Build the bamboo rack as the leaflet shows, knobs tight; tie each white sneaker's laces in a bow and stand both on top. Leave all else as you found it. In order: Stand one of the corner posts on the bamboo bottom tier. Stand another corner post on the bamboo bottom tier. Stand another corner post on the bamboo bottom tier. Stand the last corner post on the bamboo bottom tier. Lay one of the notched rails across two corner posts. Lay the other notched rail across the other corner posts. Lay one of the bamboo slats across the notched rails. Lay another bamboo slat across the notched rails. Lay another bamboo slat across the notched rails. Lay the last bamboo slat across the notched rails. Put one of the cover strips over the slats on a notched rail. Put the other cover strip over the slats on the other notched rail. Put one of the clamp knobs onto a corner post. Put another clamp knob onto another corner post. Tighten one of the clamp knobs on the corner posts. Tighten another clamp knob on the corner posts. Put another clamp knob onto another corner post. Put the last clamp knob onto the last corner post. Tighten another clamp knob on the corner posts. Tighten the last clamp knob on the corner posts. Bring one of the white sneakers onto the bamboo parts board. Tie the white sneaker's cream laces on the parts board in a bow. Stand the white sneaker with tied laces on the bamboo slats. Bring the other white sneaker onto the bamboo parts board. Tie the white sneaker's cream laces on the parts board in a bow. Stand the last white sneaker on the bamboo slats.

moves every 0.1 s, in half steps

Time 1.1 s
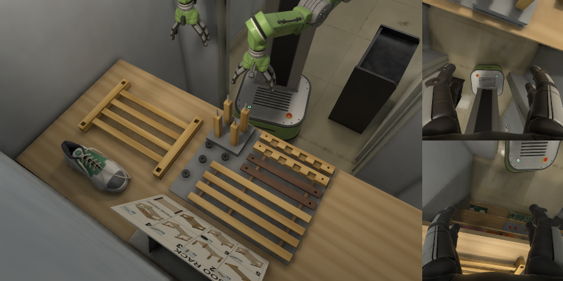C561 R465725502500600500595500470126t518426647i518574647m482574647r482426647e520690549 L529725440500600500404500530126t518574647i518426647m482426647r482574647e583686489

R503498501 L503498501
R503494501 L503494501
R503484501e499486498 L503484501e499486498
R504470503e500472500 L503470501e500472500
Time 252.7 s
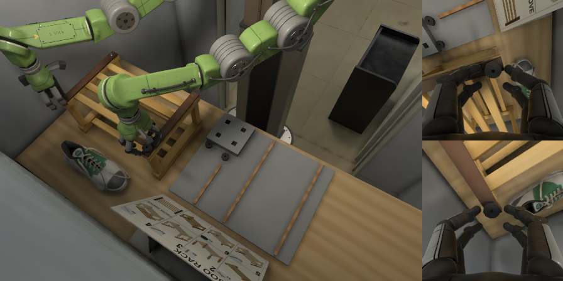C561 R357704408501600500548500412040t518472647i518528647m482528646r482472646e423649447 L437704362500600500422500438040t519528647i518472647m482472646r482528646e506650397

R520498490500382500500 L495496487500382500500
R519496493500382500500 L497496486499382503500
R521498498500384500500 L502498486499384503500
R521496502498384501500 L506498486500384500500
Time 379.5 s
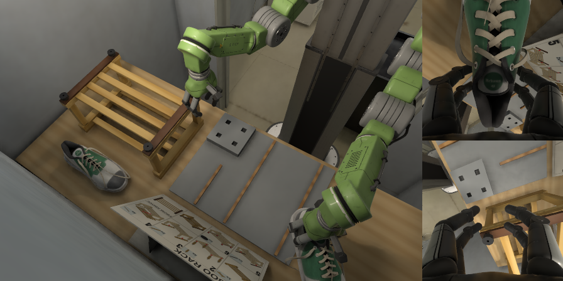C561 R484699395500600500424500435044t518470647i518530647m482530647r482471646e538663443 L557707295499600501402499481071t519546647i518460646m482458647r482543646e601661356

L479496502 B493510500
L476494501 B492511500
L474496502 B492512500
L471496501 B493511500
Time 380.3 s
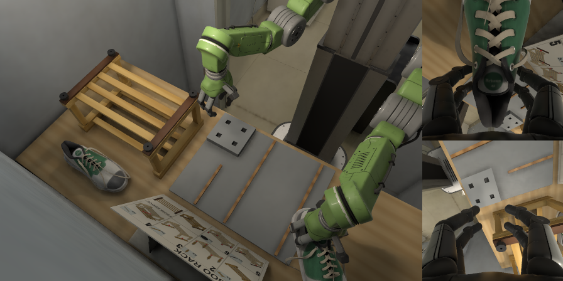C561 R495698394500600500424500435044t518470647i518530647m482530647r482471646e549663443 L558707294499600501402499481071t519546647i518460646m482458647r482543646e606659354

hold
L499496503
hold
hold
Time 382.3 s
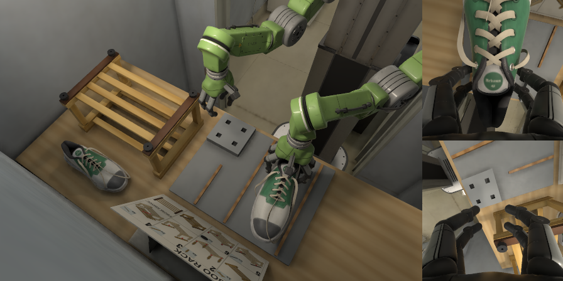C561 R496699395500600500424500435044t518470647i518530647m482530647r482471646e549663443 L543703340496599490408500540071t519546647i518460646m482458647r482543646e610664380

L451502557495520503500
L451502557497518504500
L457500552497516504500
L466500542497514504500
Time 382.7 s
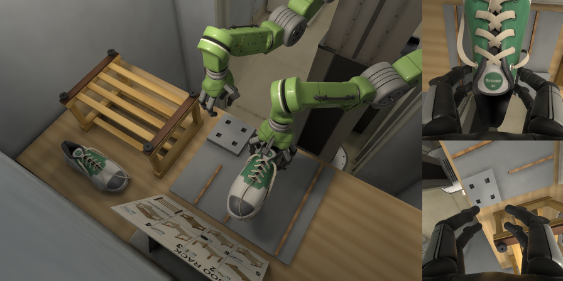C561 R495699395500600500424500435044t518470647i518530647m482530647r482471646e549663443 L533704350494599489414501551071t519546647i518460646m482458647r482543646e606665383

L481498524
hold
hold
hold
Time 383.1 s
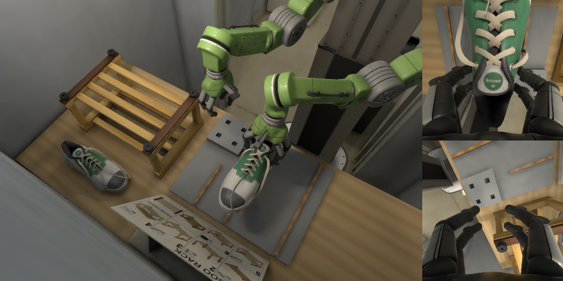C561 R495699395500600500424500435044t518470647i518530647m482530647r482471646e549663443 L529704354493599488417500555071t519546647i518460646m482458647r482543646e604665384

hold
hold
L505494502
hold
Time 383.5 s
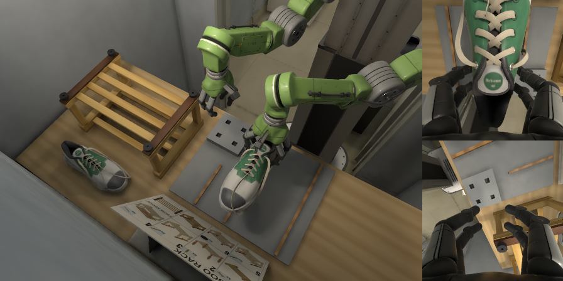C561 R495699395500600500424500435044t518470647i518530647m482530647r482471646e549663443 L529704354492599488416500555071t519546647i518460646m482458647r482543646e605665384

L504496500
hold
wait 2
L513512495
L525530487
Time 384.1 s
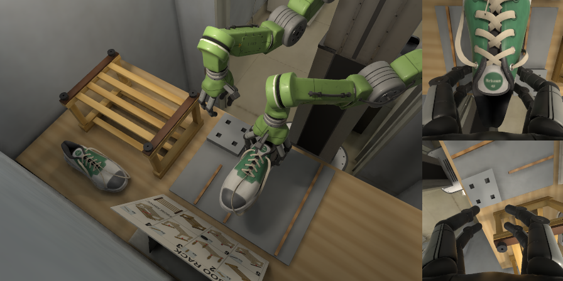C561 R495699395500600500424500435044t518470647i518530647m482530647r482471646e549663443 L530705354492599488416500555071t519546647i518460646m482458647r482543646e605665384

L532544483
L531546482
L533546481
L534546483
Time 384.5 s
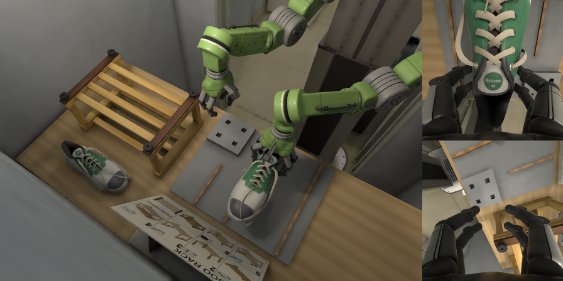C561 R496699395500600500424500435044t518470647i518530647m482530647r482471646e549663443 L536715350492599488416500555071t519546647i518460646m482458647r482543646e611671384

L534548483
L532546483
L531546482498502501500
L531546482
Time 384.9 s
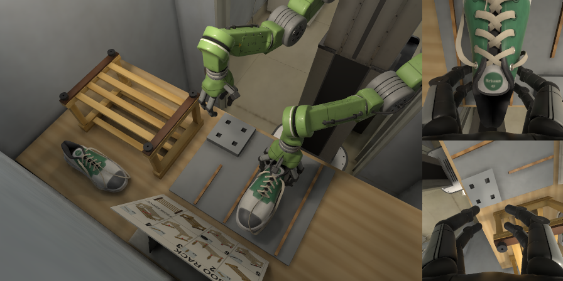C561 R495699395500600500424500435044t518470647i518530647m482530647r482471646e549663443 L542725346492599488416500555071t519546647i518460646m482458647r482543646e617676385

L532546483
L530544484
L523540488
L516534492
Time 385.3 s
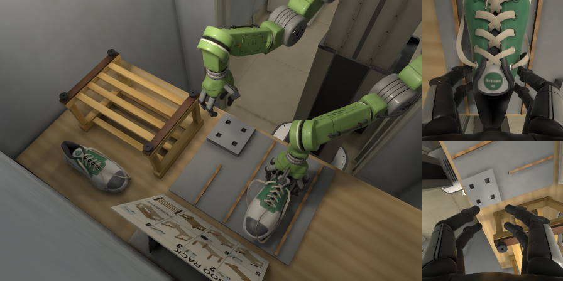C561 R496699395500600500424500435044t518470647i518530647m482530647r482471646e549663443 L548736342492599489417500555071t519546647i518460646m482458647r482543646e621679385

L512530496
L508526498
L504514500
L505506502
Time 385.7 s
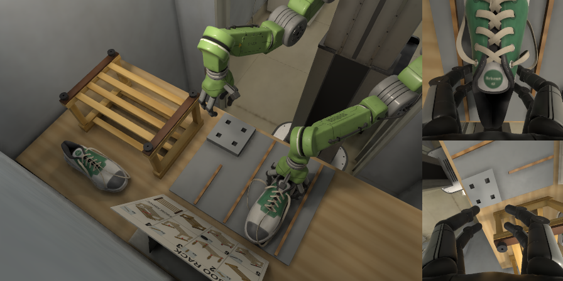C561 R496699395500600500424500435044t518470647i518530647m482530647r482471646e549663443 L549741341492599489417500555070t519546647i518460646m482458646r482543646e622680385

hold
hold
L504504503498500501500t500484498i500527493m500526496r500472496
Lt500494500i500509499m500509500r500490500
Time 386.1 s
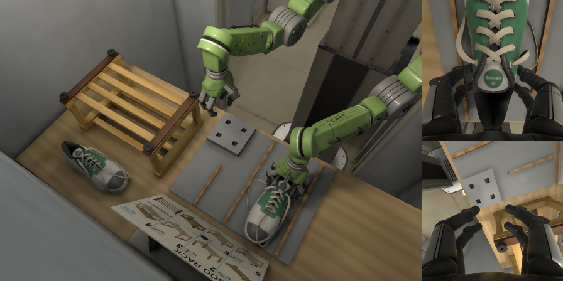C561 R496699395500600500424500435044t518470647i518530647m482530647r482471646e549663443 L549741341492599489417500555070t519546647i518460646m482458646r482543646e621680385

L506504503t500501500i500499500m500500501r500501500
Lt500502500i500498500m500499500r500501500
Lt500502500i500498500m500498500r500501500
Lt500502500i500498500m500498500r500501500
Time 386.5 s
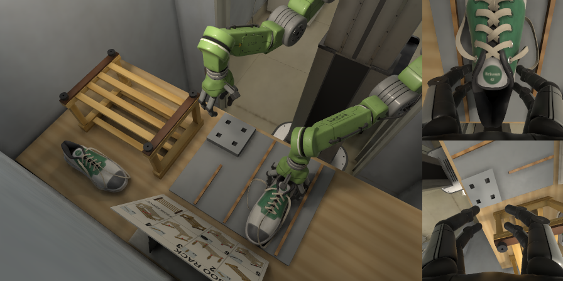C561 R496699395500600500424500435044t518470647i518530647m482530647r482471646e549663443 L550742341492599488417500555075t519548647i518457647m482456647r482546646e622681385

Lt500505500i500493500m500493500r500506500
L501500502t500510500i500484500m500486499r500513500
Lt500509500i500485500m500487500r500512500
Lt500505500i500491500m500492500r500507500
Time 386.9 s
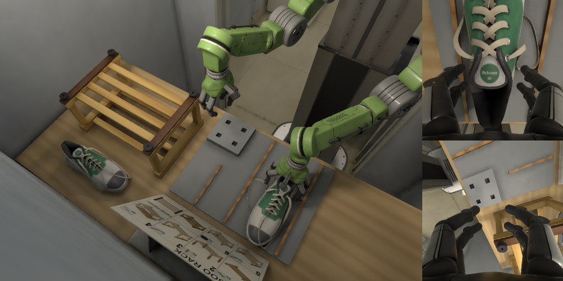C561 R496699395500600500424500435044t518470647i518530647m482530647r482471646e549663443 L549742341492599488417500555097t519557647i518444647m482444647r482556646e622681385

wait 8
L501500502
hold
hold
hold
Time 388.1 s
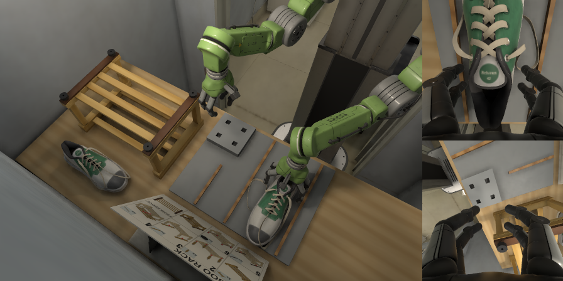C561 R496699395500600500424500435044t518470647i518530647m482530647r482471646e549663443 L549742341492599488417500555101t519558647i518442647m482442647r482558646e622681385

L503474501
L504446500
L505420497500498500500
R504498498 L509408495502494499500
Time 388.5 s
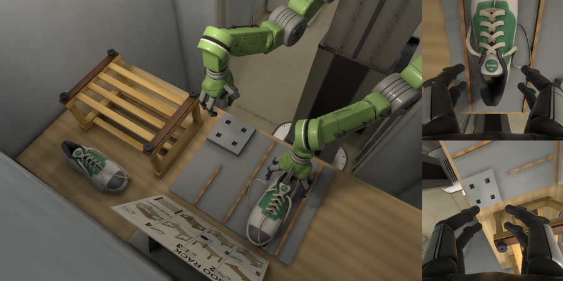C561 R496699395500600500424500435044t518470647i518530647m482530647r482471646e549663443 L550732341492599488416500555101t519558647i518442647m482442647r482558646e622679385

R506494481 L518408486505482497500
R509488461 L524414476509470495500
R513484442 L526424471512464496500
R515482429 L527428470510464497500
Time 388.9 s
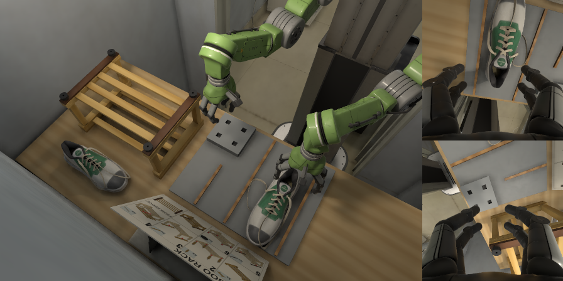C561 R497697387500600500424500436044t518470647i518530647m482530647r482471646e547662439 L554714337495600492408498539101t519558647i518442647m482442647r482558646e620672382

R515482434 L530430471509464495500
R515484450 L530430471511462494500
R510490475 L526436476509466495500
L522446482507472496500
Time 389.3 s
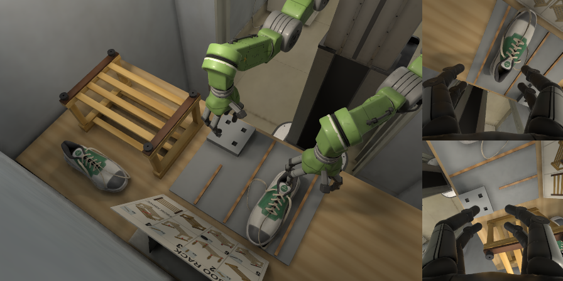C561 R499694376500600500424500436044t518470647i518530647m482530647r482471646e544659432 L560699330499600498401499512101t519558647i518442647m482442647r482558646e617663377

L515468490505482497500
Le500480496
hold
hold
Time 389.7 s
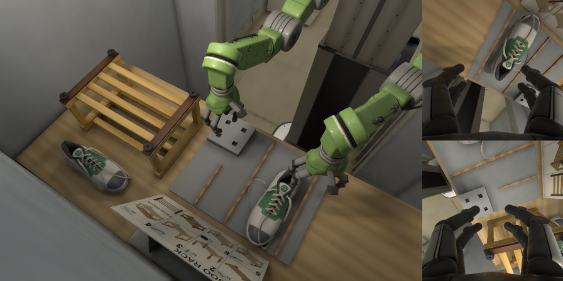C561 R499694376500600500424500435044t518470647i518530647m482530647r482471646e544659432 L561697329500600500400500506101t519558647i518442647m482442647r482558646e617658376

L500498500
hold
R501498502
R499500503
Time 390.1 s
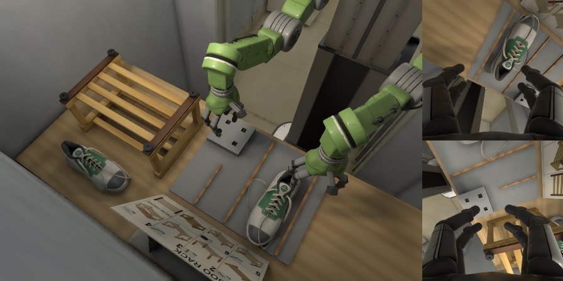C561 R499694376500600500424500435044t518470647i518530647m482530647r482471646e544659432 L561697329500600500400500506101t519558647i518442647m482442647r482558646e617658376

hold
R501498502
hold
hold
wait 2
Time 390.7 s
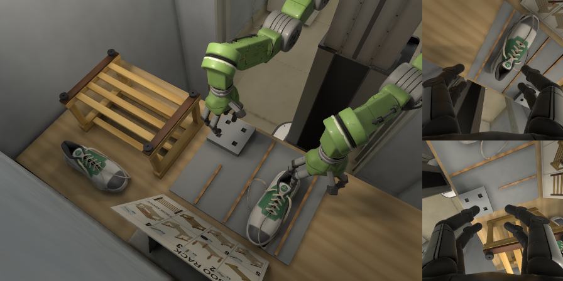C561 R499694376500600500424500435044t518470647i518530647m482530647r482471646e544659432 L561697329500600500400500506101t519558647i518442647m482442647r482558646e617658376

R482500509503490510500t500502500i500499500m500498500r500501500 L510498479490496498500t500497500r500498500
R457500518508480520500i500498500 L515496451478490496500t500492500i500506500m500506500r500493500
R422494524517464534500t500509498i500487497m500487497r500512497 L520488413461484493500t500487500i500511500m500511500r500488500
R397486526524450546500t500502500i500498500m500497500r500502500 L520478382445480494500t500490500i500511500m500511500r500488500e494502492
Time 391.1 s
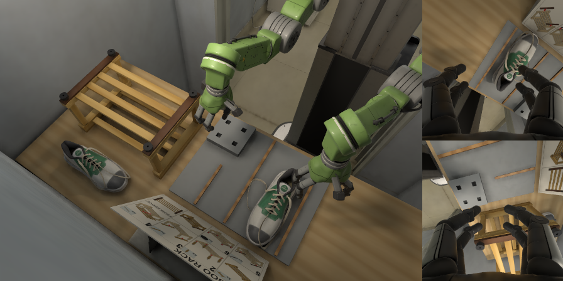C561 R489694379487599505434495425037t518474646i518526646m482526646r482474646e543660432 L563696318503599485400503499088t519550647i518447647m482447647r482552646e616660375

R385474521529444552500t500505499i500494499m500493498r500506499 L513462367436478499500i500511500m500511500r500488500
R386462514530444554500t500499501i500503501m500503501r500497502 L503446370432480504500t500497500i500512500m500511500r500488500
R389450503532444553500r500498501e497510495 L495432377431484511500t500497500i500512500m500512500r500488500
R393440494533444555500i500502501 L488422385431488515500t500494500i500512500m500512500r500488500
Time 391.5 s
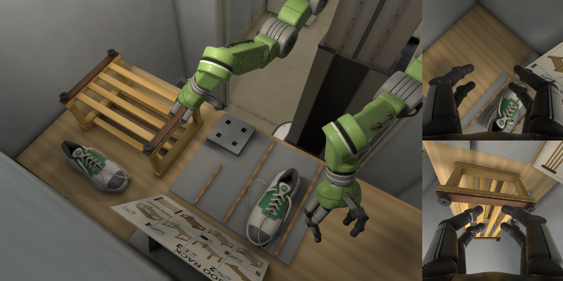C561 R464687383449585513471497404032t518476647i518524646m482523646r482476646e541663430 L563685290506583444401496484067t519544647i518461647m482460647r482538646e614662372

R402430485536446556500 L480410396432490521500t500493500i500512500m500512500r500488500
R408420475538446557500 L473398404432496526500t500489500i500511500m500511500r500495500
R422418466540448556500 L467392414433502532500t500488500i500506500m500506500r500495500
R432414461540450556500 L463386424433508537500i500501500m500501500r500499500
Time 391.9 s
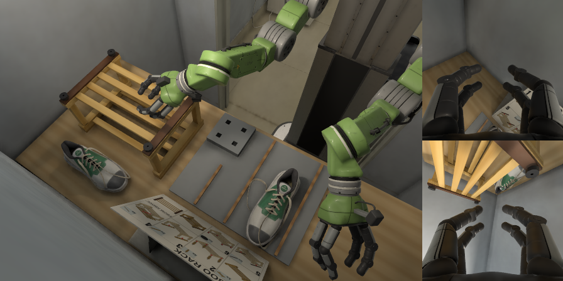C561 R445673379421560508503518402034t518475647i518525647m482525647r482475647e540665428 L558668270499555416404475485046t519534647i518473647m482472647r482528647e611667369

R446412452540452556500 L460380440435514540500t500495498i500511497m500511497r500488497
R456410446541454558500 L456376455437522544500t500498500i500502500m500502500r500498500
R469412440542454559500 L453376475438532546500t500495499i500506499m500506499r500495499
R481414438544456558500 L452382493442542545500t500488497i500513496m500513496r500488496
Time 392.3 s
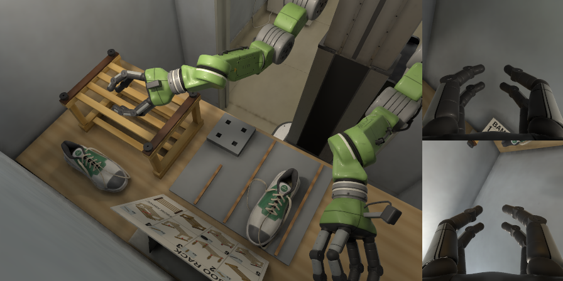C561 R432654368404526492521551417034t518475647i518525647m482525647r482475647e539668428 L548641257479511403416447512033t519527646i518478646m482478646r482522646e611670366

R496420435544458558500 L452394511450552542500t500499500i500499500m500499500r500501500
R507428436541462558500 L456410527456556536500i500493501m500494501r500506502
R512454453528474542500 L472444528472544524500i500490503
R510476477514486522500 L490474519486526512500m500495501
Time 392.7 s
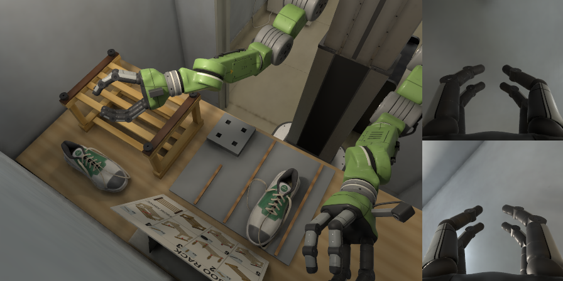C561 R431637353406493467513582445034t518475647i518525647m482525647r482475647e538669428 L537619261448470420447438558032t519525646i518477646m482477646r482523646e614672365

R508488489506492512500 L494490510492514506500
R509490491506492511500 L493494508493512504500i500499500
R508490489506492511500 L494492514495514503500
R506490490506494511500 L500492518495514503500
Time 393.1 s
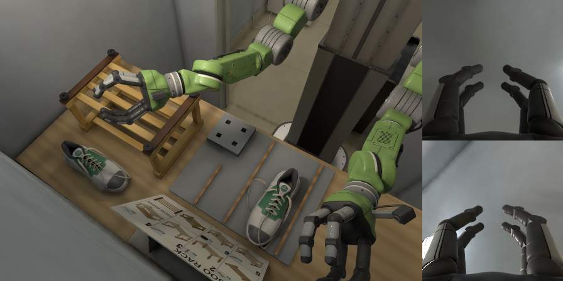C561 R432635350409487461509586450034t518475647i518525647m482525647r482475647e539668429 L535618263443464426455439565034t519525646i518475647m482475646r482525647e617663367

R508488494506494511500 L501490520495514503500
R510492493507494510500 L495496516496514502500e505470502
R508488489507494510500 L490492512496514502500
R504492487507494510500 L492494511496514502500
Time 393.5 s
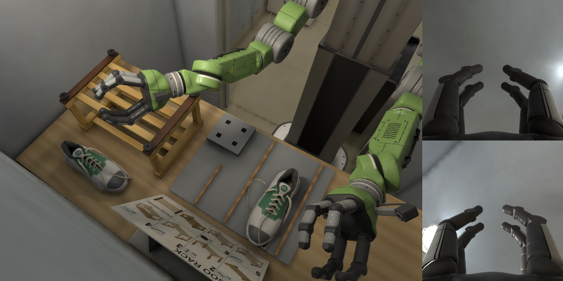C561 R434632348412483457505589454034t518475647i518525647m482525647r482475647e539668429 L534616266437461433463440571034t519525646i518475647m482475646r482525647e620651369

R505490488507494510500 L495492512497512504500
R507490492507494510500 L496494513497512504500
R516484483512490519500 L493498526496524502500e503496494
R532478466523482535500 L488508547495544498500
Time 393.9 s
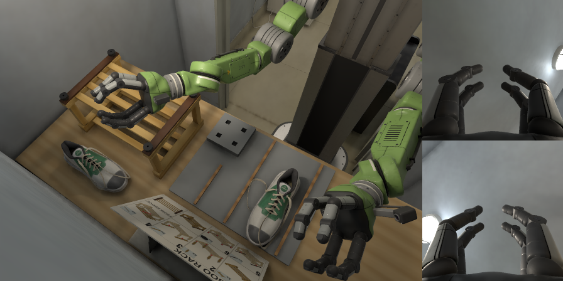C561 R435631345415479452501591459034t518475647i518525647m482525647r482475647e538667429 L532615268432458440470441575034t519525646i518475647m482475646r482525647e621648369

R546474449530476550500 L484522565497560495500e512506485
R560478442534470557500 L489548575506570486500
R570486439537468562500 L498576580513572473500e513530477
R580496445535466568500 L514596580517570464500e515538477
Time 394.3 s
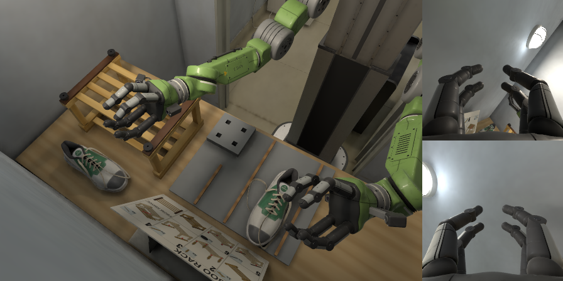C561 R447625332439464429468593481033t518475647i518525647m482525647r482475647e538664430 L529625285408467479504439579034t519525646i518475647m482475646r482525647e624650366

R587512451536466569500e493496499 L528614576522564455500e512530476
R593524459534466570500e491502500 L539616567523554450500
R598536467530464570500e487506497 L550618557523546445500
R599550478527462569500 L561618549523538443500
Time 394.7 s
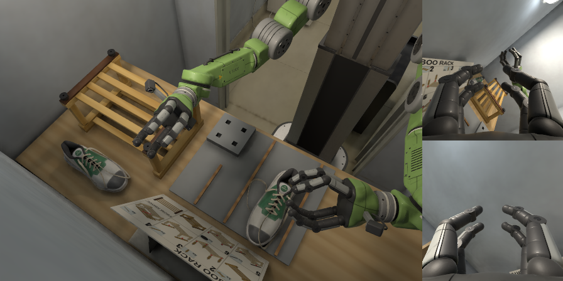C561 R467630321477463410430570490033t518475647i518525647m482525647r482475647e537665431 L536650300401501514509424565034t519525646i518475647m482475646r482525647e627653363

R599560487525462570500e489504497 L571616542522532442500e509498478
R598570499523460571500e491496496 L581612535521526440500e508504480
R596578511521458570500e489492497 L588608527518522439500e508502480
R589586524519456571500 L596604520515516438500e506492481
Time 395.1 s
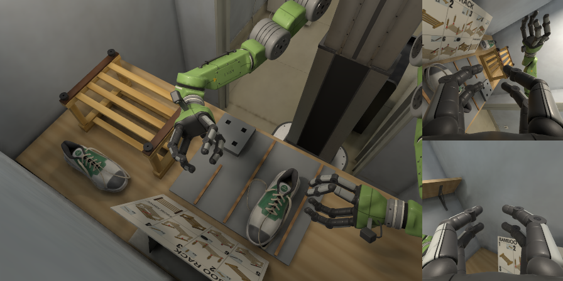C561 R488645320517479404408531477033t518475647i518525647m482525647r482475647e536665431 L553676308414537535486417553034t519525646i518475647m482475646r482525647e630653360

R585594535516454570500 L598596515512512440500e505488484
R576600546513452568500 L583574509507508449500
R568606557513450568500 L563550504505504461500
R555606568510448567500 L533524503502502479500
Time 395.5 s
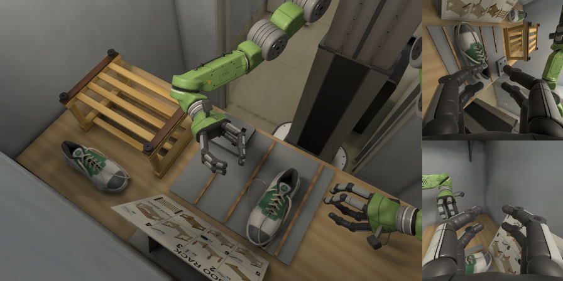C561 R506667328551506414415490448033t518475647i518525647m482525647r482475647e534666431 L571693309434562542459423549034t519525646i518475647m482475646r482525647e631651358

R545608578507446566500 L513508503
R533612586506442564500 L501500502
R521604588504442561500
R510586576504452547500
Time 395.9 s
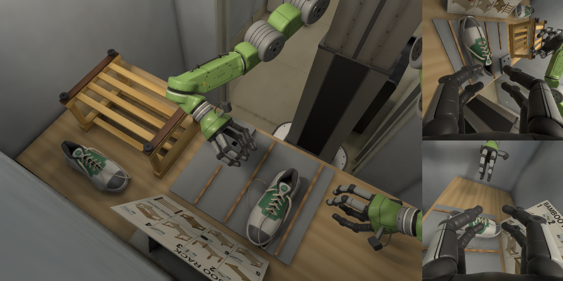C561 R514690346570538439453461421033t518475647i518525647m482525647r482475647e532667431 L572694309436564542457424549034t519525646i518475647m482475646r482525647e631651358

R502560555504464534500
R499530532503480519500
R500510513502492508500
hold
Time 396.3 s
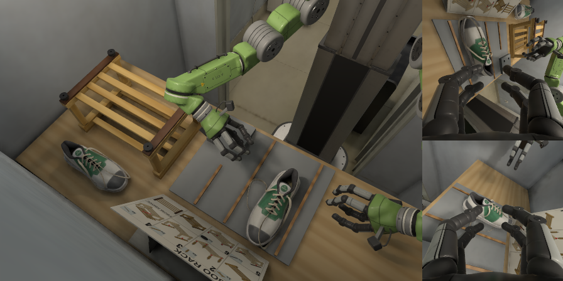C561 R514699354572550452473456414033t518475647i518525647m482525647r482475647e531666430 L572694309436564542457424549034t519525646i518475647m482475646r482525647e631651358

hold
hold
R501508502e496524497 L501508502e499512498
R501524502e496540497 L501524502e499528498
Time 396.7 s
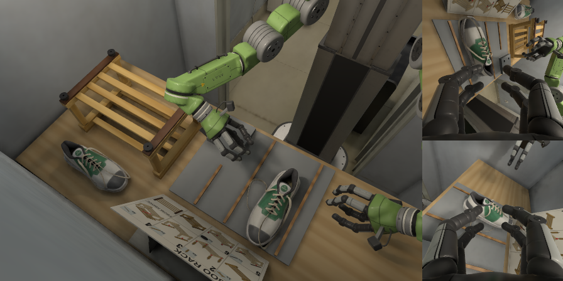C561 R514700354572550452473456414033t518475647i518525647m482525647r482475647e531668430 L572695309436564542457425549034t519525646i518475647m482475646r482525647e631651358

R501540502e499548498 L502540504e499542498
R500548500e496552497 L501548502e499550498
R501556502e497556499 L501556502e499556498
R501552502e499552498 L501554502e499552498
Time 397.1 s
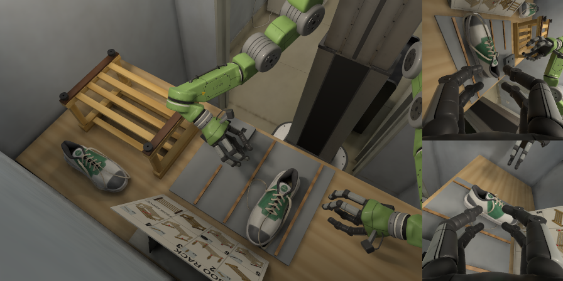C561 R514710354572550452473457414033t518475647i518525647m482525647r482475647e531679430 L572705309436564542457424549034t519525646i518475647m482475646r482525647e631662358

R501544502e499546498 L501544502e499546498
R501532502e499536498 L502530504e499536498
Re499518498 L501514502
hold
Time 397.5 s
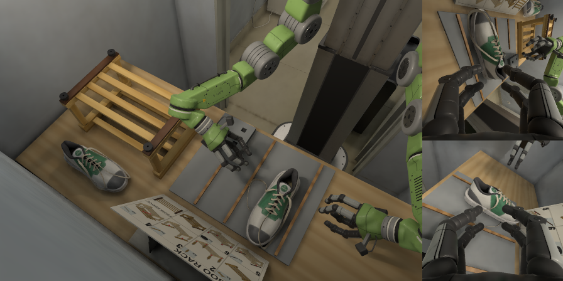C561 R514717354572550452473457414033t518475647i518525647m482525647r482475647e531687430 L572712309436564542457424549034t519525646i518475647m482475646r482525647e631669358

hold
hold
hold
R509508491510506488500 L493514513508494498500
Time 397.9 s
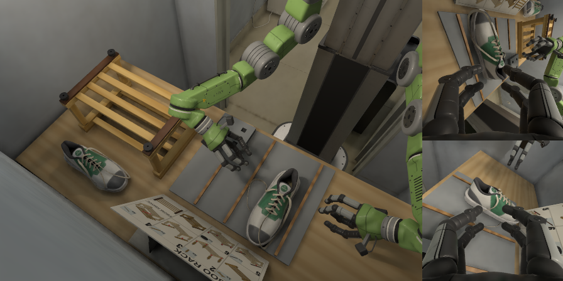C561 R514717354572550452472457414033t518475647i518525647m482525647r482475647e531686430 L572712310436564542457424549034t519525646i518475647m482475646r482525647e631669358

R519516479519514479500 L481530524515488494500
R523520475523516475500 L471542531521482493500
R521522476523516475500 L467546533523480493500
R518520475523518475500 L465548536523482493500
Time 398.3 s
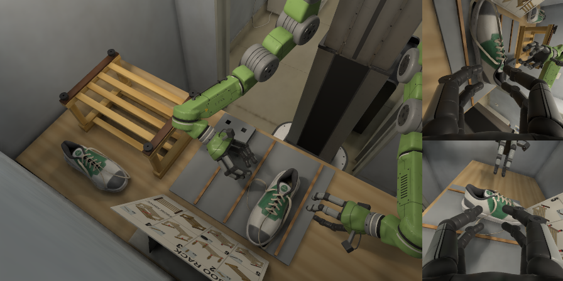C561 R518722348576544451456479413033t518475647i518525647m482525647r482475647e530687428 L566722316434561544447421530034t519525646i518475647m482475646r482525647e630673361

R523520475523518475500 L463546537520484494500
R526522473523516475500 L463540533512490496500
R530524471520516478500 L468532525
R538524469513512486500 L481518515500498500500
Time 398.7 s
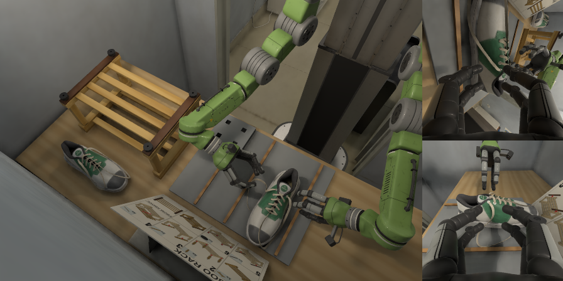C561 R523726342577539450446499416033t518475647i518525647m482525647r482475647e530688425 L559729321433559545444420521034t519525646i518475647m482475646r482525647e628676364

R542520472505506493500
R528512485
R512504496
hold
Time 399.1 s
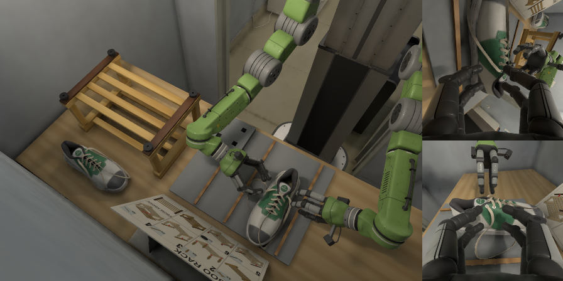C561 R528729338577537449444503417033t518475647i518525647m482525647r482475647e533690424 L558730322433559545444420521034t519525646i518475647m482475646r482525647e628677365

hold
R499498503
hold
R508500498 L496504505
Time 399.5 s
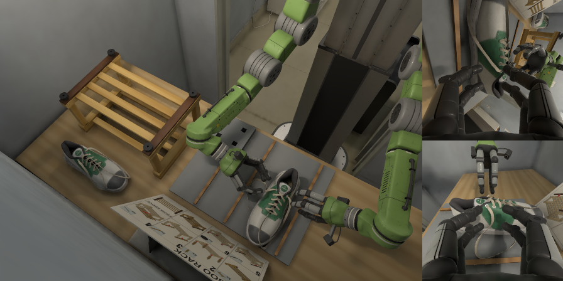C561 R528729338577537448444503417033t518475647i518525647m482525647r482475647e533690425 L558730322433559545444420521034t519525646i518475647m482475646r482525647e628677365

R520506490 L486512512
R528512485 L480518517
R529514483 L476520519
R523510488 L481516515
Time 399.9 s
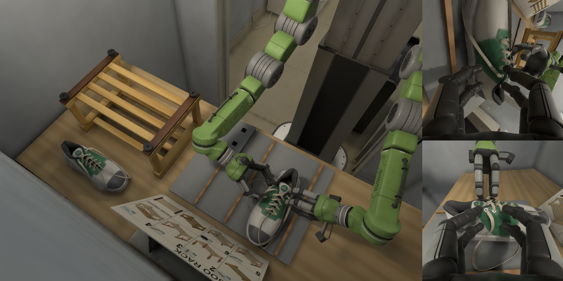C561 R534732334577537449444503417033t518475647i518525647m482525647r482475647e534691424 L553734325433559545444420521034t519525646i518475647m482475646r482525647e627679366

hold
R504500500
hold
hold
Lt500496500i500506500
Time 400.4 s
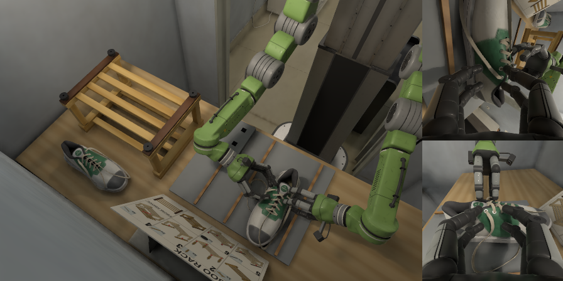C561 R534732334577538449444503417033t518475647i518525647m482525646r482475646e535691423 L553734325433559545444420521034t519525646i518475647m482475646r482525646e626679366

Lt500489501i500507501
Li500507500
Rr500499501 Lt499491501i500508499
Lt499489500i500509498
